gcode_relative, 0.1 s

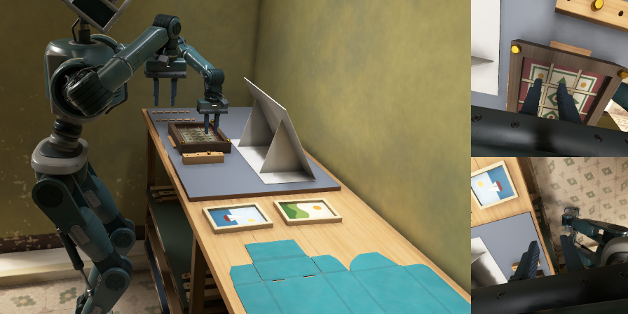R 290 -319 1187, -1 1 -100, -99 -14 0, 35. L 475 91 957, 0 0 -100, -98 -18 0, 25. Base. Camera 277 -1673 1590, 16 91 -38, 99 -13 8

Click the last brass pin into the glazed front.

T2 G91 G1 X-2.5 Y-23.7 Z-0.1
